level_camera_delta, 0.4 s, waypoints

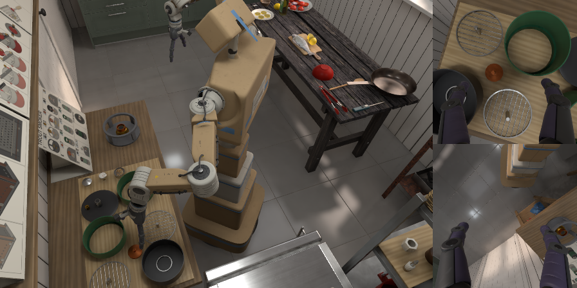R -183 911 1381, 0 100 0, -39 0 -92, 126, tips 0 -74 146, 0 74 147. L -309 1133 499, -28 93 -22, -62 0 79, 126, tips 0 75 146, 0 -74 146. Base. Camera 2148, 1 77 64, 100 -2 0

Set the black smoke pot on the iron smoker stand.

R500500500 L597511422501490498500t500500500i500500500 B500500500
